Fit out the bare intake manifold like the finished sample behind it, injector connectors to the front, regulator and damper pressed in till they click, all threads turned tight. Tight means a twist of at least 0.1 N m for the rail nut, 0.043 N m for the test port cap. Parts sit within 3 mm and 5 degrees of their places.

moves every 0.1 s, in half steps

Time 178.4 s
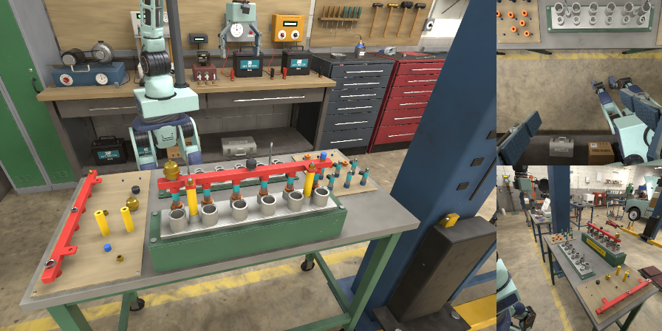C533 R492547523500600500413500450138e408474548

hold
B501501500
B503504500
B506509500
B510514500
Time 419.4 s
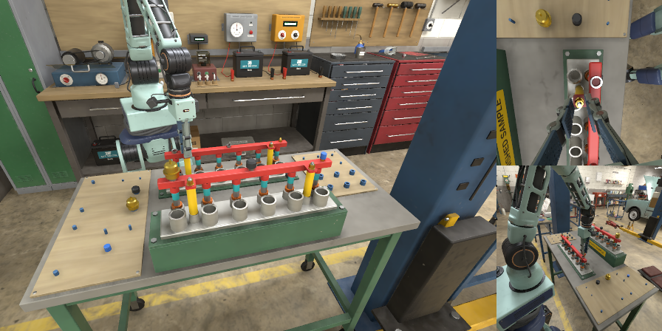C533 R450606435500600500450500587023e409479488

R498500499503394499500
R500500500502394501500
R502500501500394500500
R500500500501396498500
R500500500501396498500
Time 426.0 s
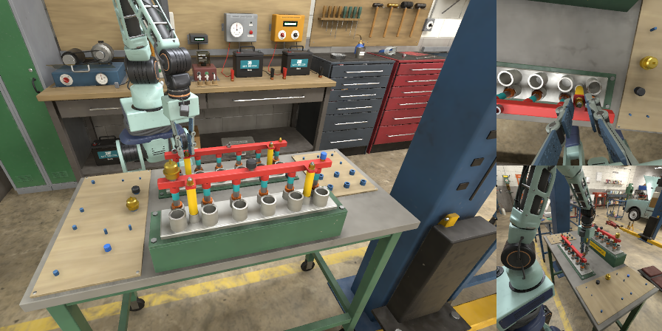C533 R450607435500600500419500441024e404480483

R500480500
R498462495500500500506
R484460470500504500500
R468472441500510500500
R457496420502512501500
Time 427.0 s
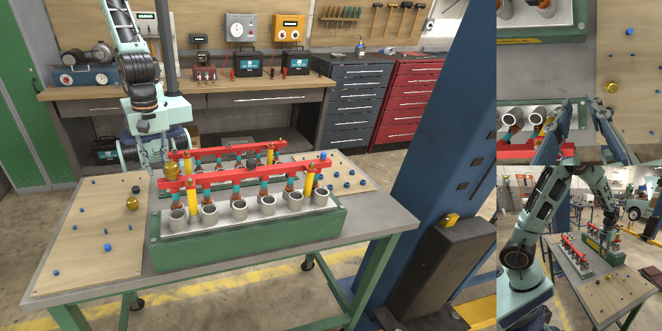C533 R433607405500600501411501454030e398488468

R453538414498512499500
R453538414497512501500
R453538414497512501500
R454538412497512501500
R454538412497512501500
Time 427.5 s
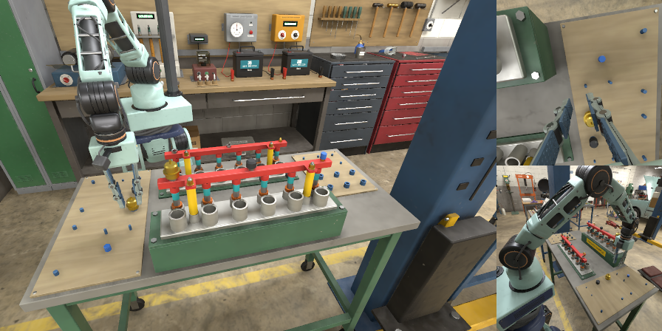C533 R421616383500600501407501464030e395503451

R457538415497512501500
R460538423497512501500
R468536437498510499500
R480534459
R493530480
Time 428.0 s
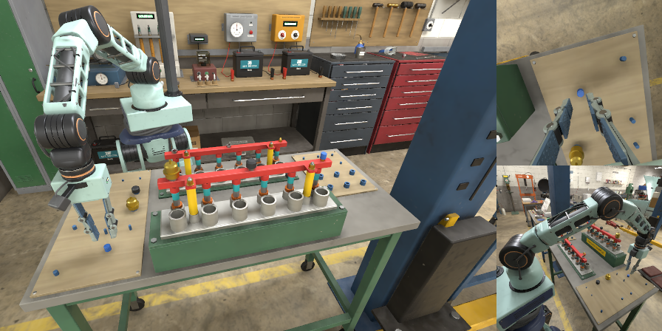C533 R409627362500600502404501473030e393520439

R499518493
R501506498
R500500500497500501500
hold
hold
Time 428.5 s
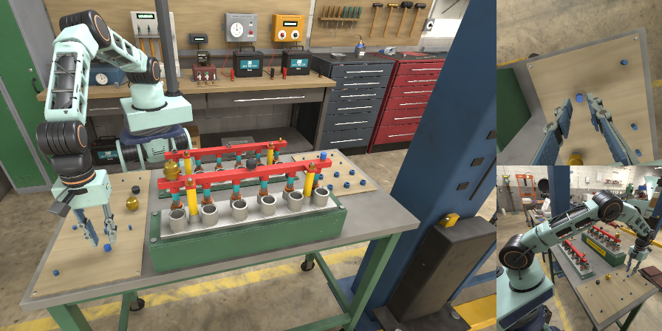C533 R409630361500600500404500473030e393522438

R500518500
R501534503
R501536503
R499528502
R500514500
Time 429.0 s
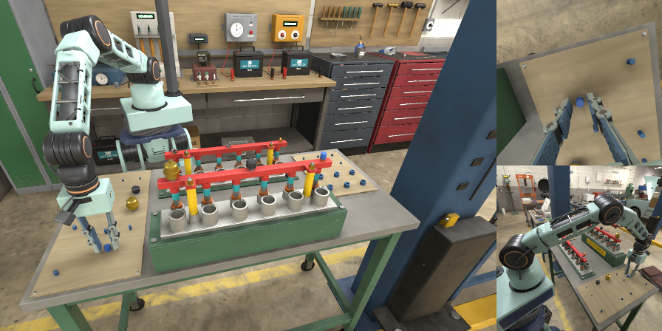C533 R409636362500600500404500473030e394525437

hold
hold
R500500500500500500479
hold
hold
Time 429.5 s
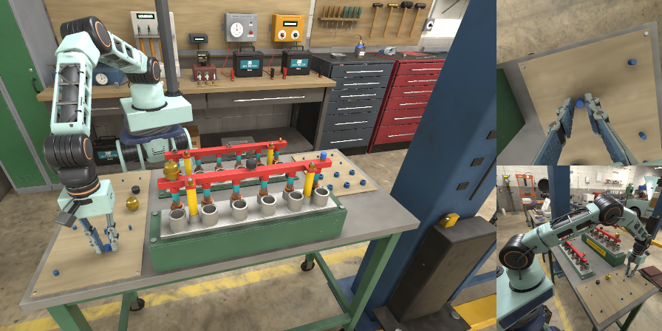C533 R409637361500600500404500473018e394525437

hold
hold
hold
hold
hold
R513480516
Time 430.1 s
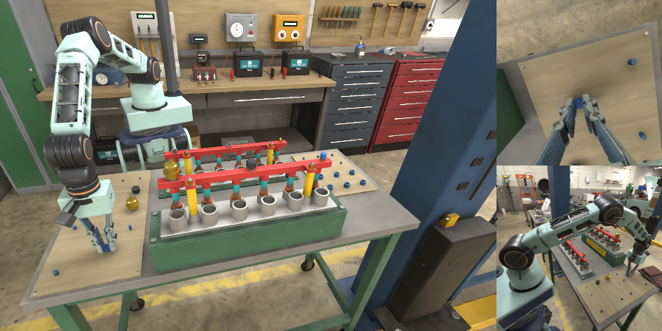C533 R409637362500600500404500473015e394525437

R527462535e501454524
R546458558
R557470573
R564474580
R564472580
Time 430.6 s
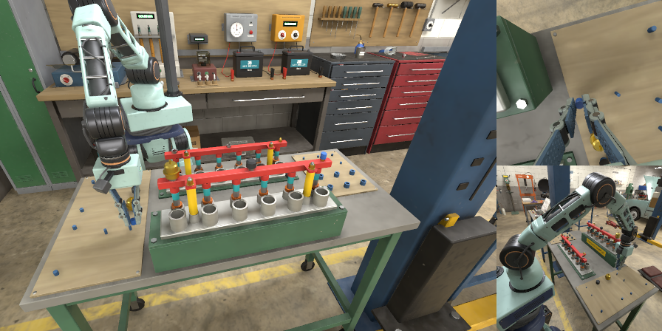C533 R422628377500600499404499473015e398509446

R566474577
R569476569
R576474568
R577474564
R580474563
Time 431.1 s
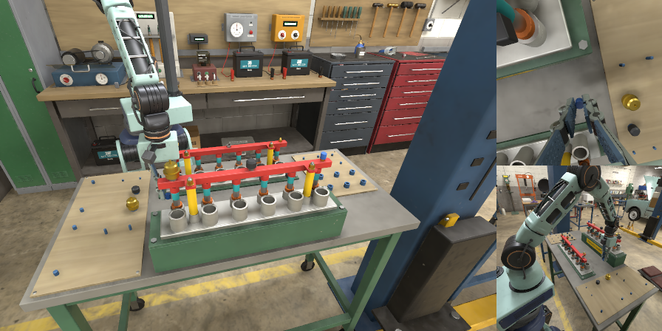C533 R444620398499600499404499473015e407498457

R579476561e527480528
R580476563
R580474563
R582474564
R580474563
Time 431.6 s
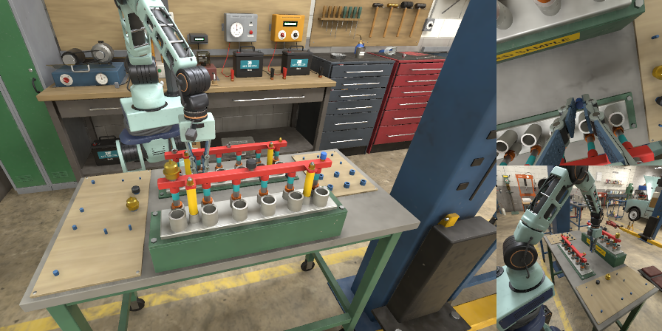C533 R467613416499600500404499473015e416493466

R579476561
R581474561
R579476561
R582476564
R578476562
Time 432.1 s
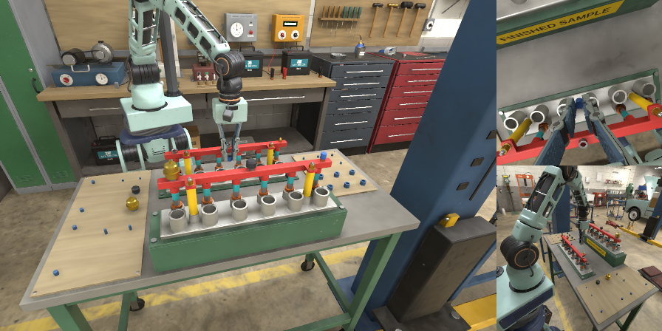C533 R487607431499600500404499473015e426492473

R580474563
R581474561e533506516
R581476561e533510514
R581478561e538512518
R582478564499500497500e542514519
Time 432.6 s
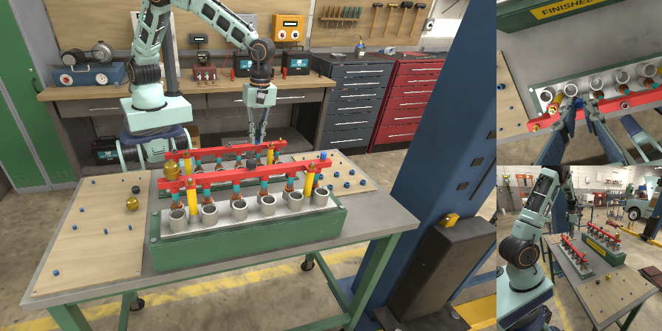C533 R511599449499600500404500473015e437494478

R580480563
R578484562
R573490558
R562498549
R543508533
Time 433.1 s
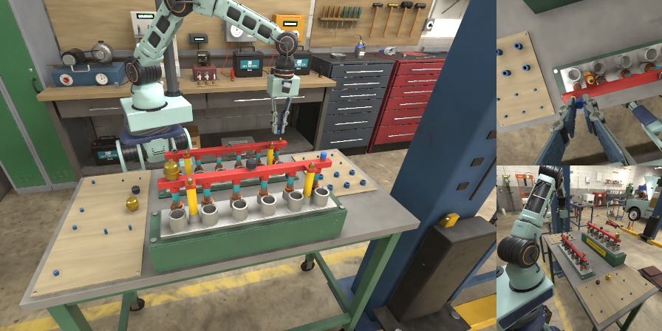C533 R529596464500600500404500473015e449500484

R525516519
R510512506
hold
hold
hold
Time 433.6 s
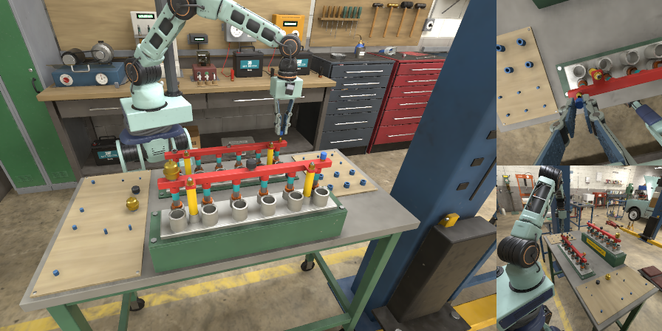C533 R533599466500600500404500473015e452502484

hold
R501502498
R500504496
R499508493
R499508493
R500508496
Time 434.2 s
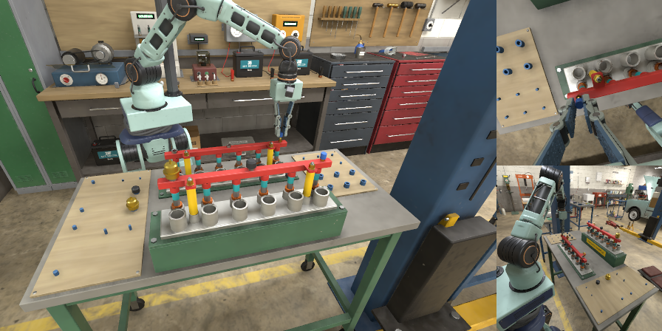C533 R533600465500600500404500473015e452502484

R501508498
R500508500
R500508500
R500510500
R500510500
